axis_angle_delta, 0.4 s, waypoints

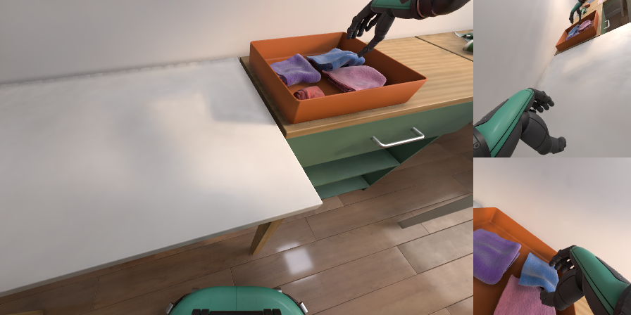R 780 -336 901, 33 8 -94, 92 22 34, 52, tips 15 14 124, 21 80 126, 4 81 125, -13 81 121, -28 83 110. L 415 470 931, 12 -9 -99, -82 55 -15, 66, tips 15 -6 124, 21 -88 125, 4 -88 125, -12 -88 121, -27 -88 110. Base. Head 0 32. Camera 245 0 1088, 59 0 -80, 0 -100 0

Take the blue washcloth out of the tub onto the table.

right position: 0.7 -1.7 -0.7; rotation: 0.28 -0.96 0.04 1.8; gripper: 5.2; thumb: 0.0 0.0 0.0; index: 0.0 0.0 0.0; middle: 0.0 0.0 0.0; ring: 0.0 0.0 0.0; little: 0.0 0.0 0.0
left position: 0.0 0.0 0.0; gripper: 6.6; thumb: 0.0 0.0 0.0; index: 0.0 0.0 0.0; middle: 0.0 0.0 0.0; little: -0.1 -0.1 0.0
base: 0.0 0.0 0.0
